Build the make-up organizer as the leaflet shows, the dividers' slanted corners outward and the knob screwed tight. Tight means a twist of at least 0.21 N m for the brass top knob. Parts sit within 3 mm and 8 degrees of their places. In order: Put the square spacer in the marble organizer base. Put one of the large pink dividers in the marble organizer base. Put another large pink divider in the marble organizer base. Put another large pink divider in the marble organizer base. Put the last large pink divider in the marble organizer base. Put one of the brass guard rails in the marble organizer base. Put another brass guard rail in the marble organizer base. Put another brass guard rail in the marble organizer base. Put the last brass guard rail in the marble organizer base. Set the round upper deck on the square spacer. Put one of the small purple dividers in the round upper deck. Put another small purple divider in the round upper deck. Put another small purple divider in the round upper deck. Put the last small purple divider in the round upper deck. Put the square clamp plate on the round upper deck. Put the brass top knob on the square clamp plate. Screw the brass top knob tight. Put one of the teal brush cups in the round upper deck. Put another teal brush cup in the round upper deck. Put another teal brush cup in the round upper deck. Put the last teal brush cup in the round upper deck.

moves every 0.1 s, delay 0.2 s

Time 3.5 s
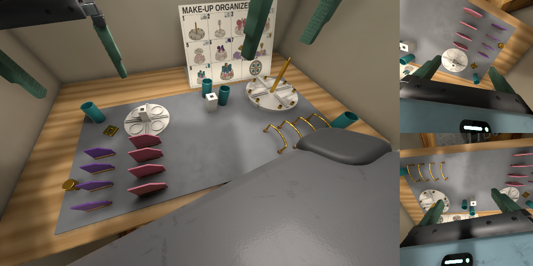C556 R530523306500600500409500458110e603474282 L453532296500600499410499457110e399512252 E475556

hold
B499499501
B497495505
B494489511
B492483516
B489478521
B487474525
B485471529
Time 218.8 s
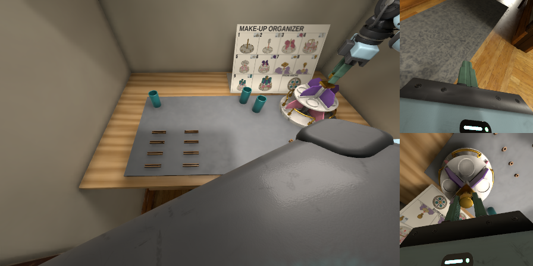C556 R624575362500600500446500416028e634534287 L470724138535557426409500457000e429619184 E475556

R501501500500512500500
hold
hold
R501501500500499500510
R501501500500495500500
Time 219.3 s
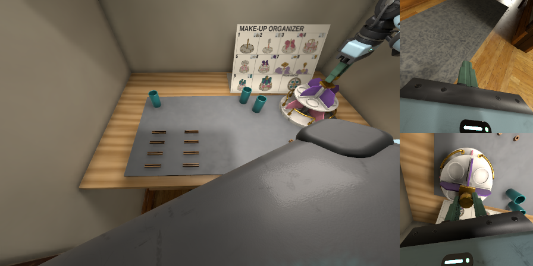C556 R624575362500600500412500452028e634534287 L470724138535557426409500458000e429619184 E475556

R501500500500477500500
R500500500500457500500
R499500500500447500500
R500500500500445500500
R500500500500445499500
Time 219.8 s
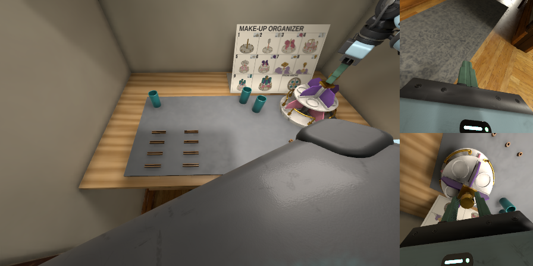C556 R624575362500600500433500426038e634534287 L470724138535557426409500457000e429619184 E475556

R500500500501445499500
R500500500501445500500
R500499500500445500500
R500500501500445499500
R500500501500445500500
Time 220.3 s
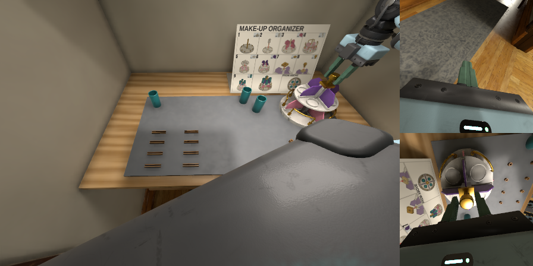C556 R624576362500600500529500404038e635533286 L470724138535557426409500457000e429619184 E475556

R500500500500445500500
R500500500501446500500
R500500500501445500500
R500500500500445499500
R500500500500446499500
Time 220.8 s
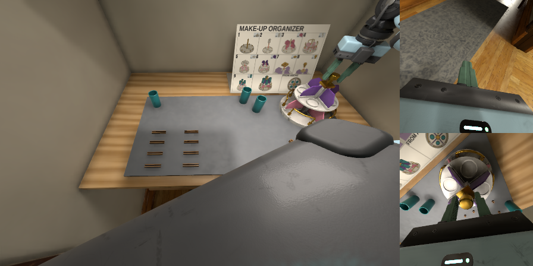C556 R624575362500600500597500475038e634533287 L470724138535557426409500457000e429619184 E475556

R500500500500449500500
R500500500500468500500
R500500500500488500500
hold
R500500500500500500462
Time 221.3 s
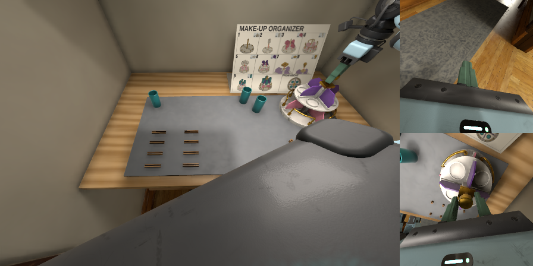C556 R624575362500600500581500559038e634534287 L470724138535557426409500457000e429619184 E475556

hold
hold
hold
R501500501501504500500
R501500501500524500500
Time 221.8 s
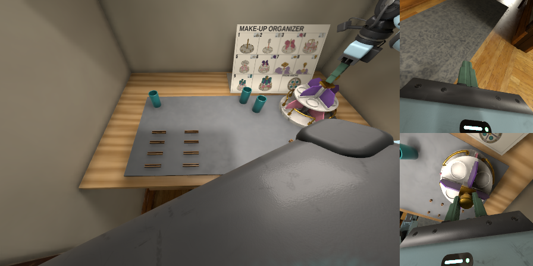C556 R624575362500600500579500561028e634534287 L470724138535557426409500458000e429619184 E475556

R501500501500544500500
R501500501500554500500
R501500501500557500500e500500499
R501500501500557501500
R500500501500556501500e501501499
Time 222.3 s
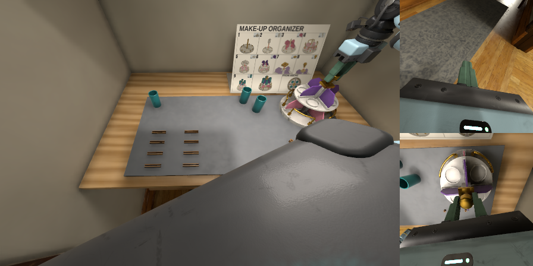C556 R624575362500600500599500512028e634533287 L470724138535557426409500457000e429619184 E475556

R500500501500557501500
R500500501500557501500
R500500501500556501500
R500500501500554500500
R500500501500544500500
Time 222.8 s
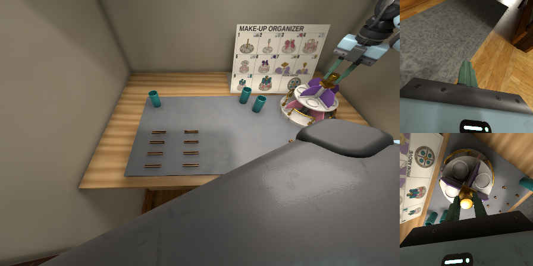C556 R624576362500600500559500419028e634534287 L470724138535557426409500458000e429619184 E475556

R500500501500532500500
R500500501500527500500
R500500501500526500500
R500500501500526500500
R500500501500526500500
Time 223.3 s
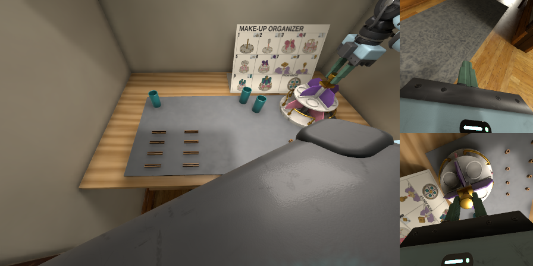C556 R624576362500600500489500401028e634534287 L470724138535557426409500458000e429619184 E475556

R500500501500526500500
R500500501500525500500
R500500501500516500500
hold
R500500501501502501500
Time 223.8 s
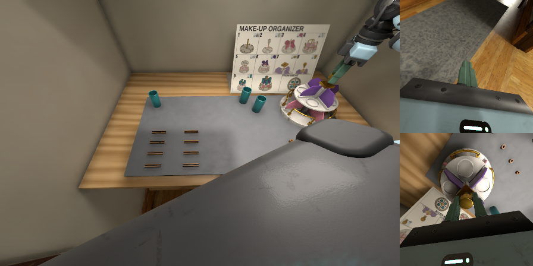C556 R624576362501600500445500416028e634534287 L470724138535557426409500457000e429619184 E475556

hold
R500500501500501500500
hold
hold
R500500501500508500500
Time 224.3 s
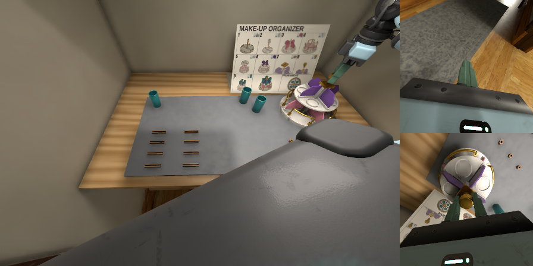C556 R624576362500600500441500419028e634533287 L470724138535557426409500458000e429619184 E475556

R500500501500515500500
R500500501500512500500
hold
hold
R501500501500501500512
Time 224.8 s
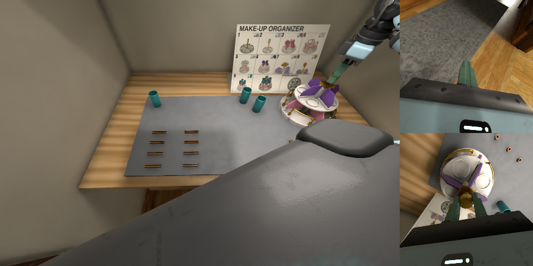C556 R624576362500600500431500427028e634534287 L470724138535557426409500458000e429619184 E475556

hold
hold
hold
R500497499
R500484499
